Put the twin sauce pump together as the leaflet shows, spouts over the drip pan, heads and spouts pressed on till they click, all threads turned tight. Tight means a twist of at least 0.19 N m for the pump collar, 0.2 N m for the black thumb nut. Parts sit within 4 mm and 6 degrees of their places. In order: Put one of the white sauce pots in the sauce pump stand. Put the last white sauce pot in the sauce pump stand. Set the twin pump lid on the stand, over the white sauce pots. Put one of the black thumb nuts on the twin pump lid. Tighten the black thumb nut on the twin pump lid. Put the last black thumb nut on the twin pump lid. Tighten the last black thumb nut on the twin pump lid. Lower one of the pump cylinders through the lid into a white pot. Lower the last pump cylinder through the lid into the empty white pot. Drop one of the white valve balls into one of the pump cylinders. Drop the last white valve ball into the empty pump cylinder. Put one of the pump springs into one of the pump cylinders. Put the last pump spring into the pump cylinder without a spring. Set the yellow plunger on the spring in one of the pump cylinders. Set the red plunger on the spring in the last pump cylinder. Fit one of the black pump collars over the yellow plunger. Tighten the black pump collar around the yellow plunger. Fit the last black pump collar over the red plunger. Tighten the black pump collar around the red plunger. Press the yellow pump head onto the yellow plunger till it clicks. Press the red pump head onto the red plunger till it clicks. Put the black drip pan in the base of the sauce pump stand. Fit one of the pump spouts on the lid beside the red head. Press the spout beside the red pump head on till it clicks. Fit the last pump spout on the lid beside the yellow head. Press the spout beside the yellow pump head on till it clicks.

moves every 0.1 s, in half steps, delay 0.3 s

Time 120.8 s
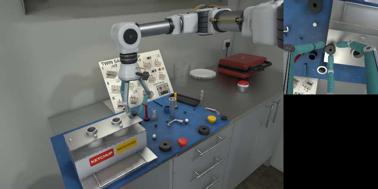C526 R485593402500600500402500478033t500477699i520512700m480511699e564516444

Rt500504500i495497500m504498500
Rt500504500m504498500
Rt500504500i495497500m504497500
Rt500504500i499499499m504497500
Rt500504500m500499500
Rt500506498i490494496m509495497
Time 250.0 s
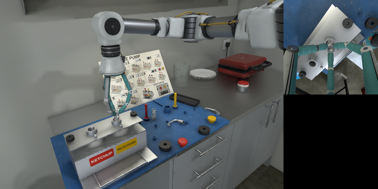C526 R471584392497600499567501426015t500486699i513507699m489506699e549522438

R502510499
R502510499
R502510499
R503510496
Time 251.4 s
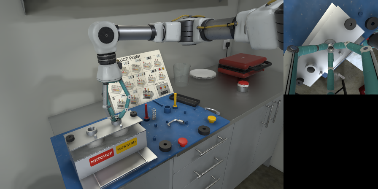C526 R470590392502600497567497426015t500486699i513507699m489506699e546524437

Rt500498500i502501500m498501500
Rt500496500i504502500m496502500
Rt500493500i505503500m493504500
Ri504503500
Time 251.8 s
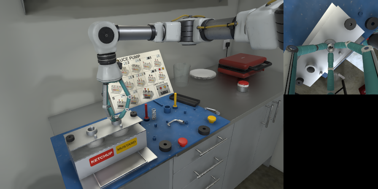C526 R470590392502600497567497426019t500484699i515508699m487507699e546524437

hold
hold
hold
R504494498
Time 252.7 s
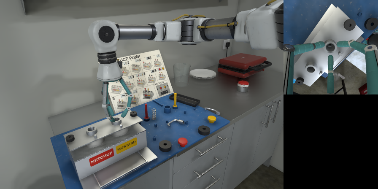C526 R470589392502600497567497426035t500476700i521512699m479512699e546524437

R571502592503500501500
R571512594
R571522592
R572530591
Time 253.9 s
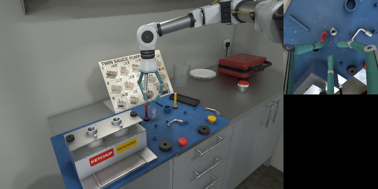C526 R504600438500600499567499426036t500475700i521512700m479512699e589507447

hold
hold
hold
R503504496
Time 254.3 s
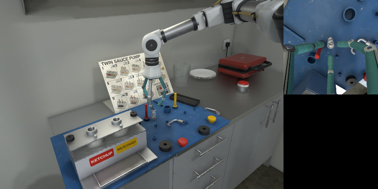C526 R507608443500600499567499426036t500475700i521512700m479512699e592506447

R504512496
R504522496
R503526496
R503522496
R501516497501500502500
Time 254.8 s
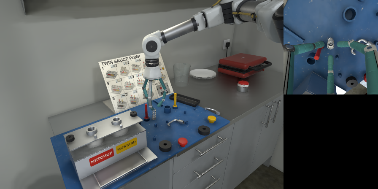C526 R507610443500600500567500426036t500475700i521512700m479512699e591506447

hold
hold
hold
Rt500504500i497498500m502499501
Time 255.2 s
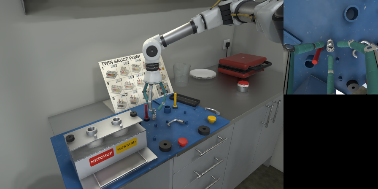C526 R507614443500600500567500426036t500475700i521512700m479512699e590507447

Rt500506500i495497500m504498501
Rt500506500i495497500m504498500
Rt500506500i495497500m506497500
Rt500506500i495497500m506497500
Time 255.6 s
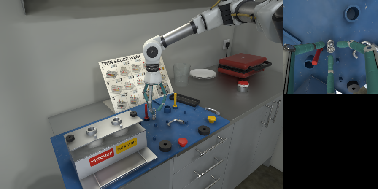C526 R507615443500600500567500426032t500478700i519511700m480511700e590507447

Rt500506500i495497500m505497500
Rt500502499i499499499m502499499
Rt500505498i493496497m507496497
Rt500509496i488493495m512493495
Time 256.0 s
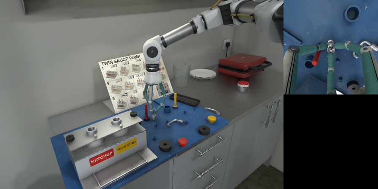C526 R507615443500600500567500426018t500485700i514508700m486508700e590507447

Rt500512496i485491494m515491494
R503494496
R503476496t500510497i485491494
R500450496m515493494
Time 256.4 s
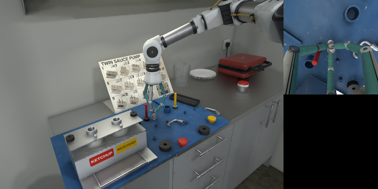C526 R507615443500600500567500426016t500487699i513508699m487507699e590507447

R495418489
R488394479
R473384464
R458388447
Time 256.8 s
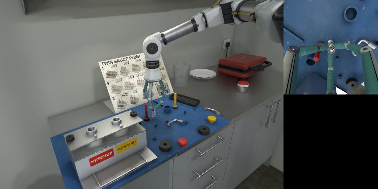C526 R507609442500600500567500426015t500487699i513508699m487507699e591506447

R438408426
R425430412
R418446402
R414456400i485492494m515494495
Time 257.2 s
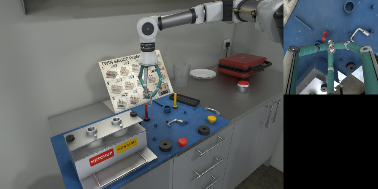C526 R501589436499600500567501426015t500487699i513508699m487507699e591506447

R412464396
R412472396e380534470
R412480394
R412484394
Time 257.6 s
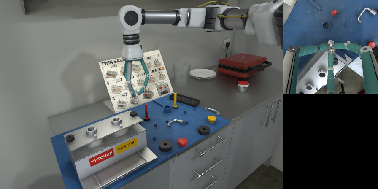C526 R486580418500600500567500426015t500487699i513508699m488507699e573514446

R413488392
R413490393
R420492401
R427494411
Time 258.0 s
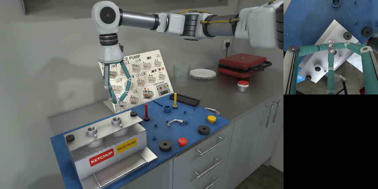C526 R469577400500600500567500426015t500488699i513508699m488508699e550520439

R446500433
R466506454
R484506477
R496502491
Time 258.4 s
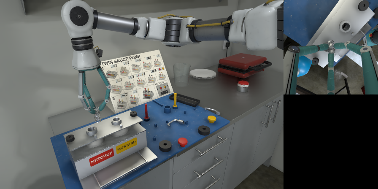C526 R453576382500600500567500426015t500488699i513508699m488508699e530523427

Rt500509497i484493494
hold
hold
R507498496501500506500
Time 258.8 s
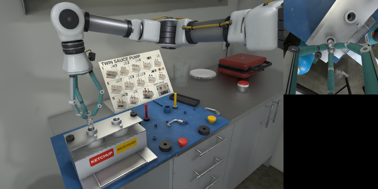C526 R450577378500600500567500426015t500488699i513508699m488508699e524524423

R513500494506500517500
R517502494508500525500
R520504495507500528500
R520504495504500527500
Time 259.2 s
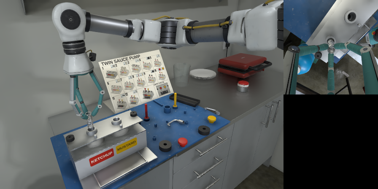C526 R450577378498600501567502426015t500487699i513508699m488508699e525524423

R515504495503500519500
R509506496501500511500
R504504496
R504502496
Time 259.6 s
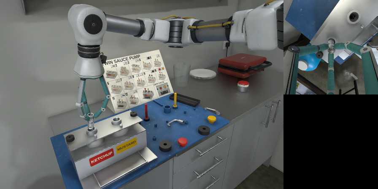C526 R452579378481598505566517426015t500487699i513508699m487508699e532524429

R509500496i484491493m516494494
R513498494
R512498496
R507500496
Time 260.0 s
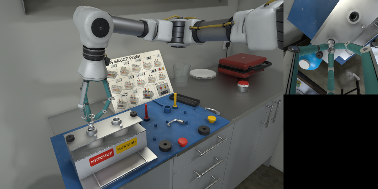C526 R452580378478597505565519426015t500487699i513508699m487508699e535525430

R504504498
R501506497
R497506499500500496500
R493506499499500489500
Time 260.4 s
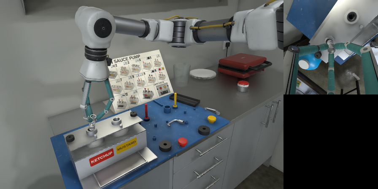C526 R454580377478597505565519426015t500487699i512508699m488509699e535525431

R490506498497500486500
R488506499496500484500
R489504501496500484500
R489504501498500483500i485492494m515492494
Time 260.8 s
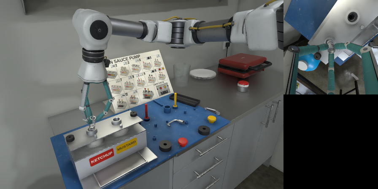C526 R453582378482598505566516426015t500487699i512508699m488509699e534525430

R489506501498500483500
R488506499496500484500
R491506500498500487500
R495508498499500489500
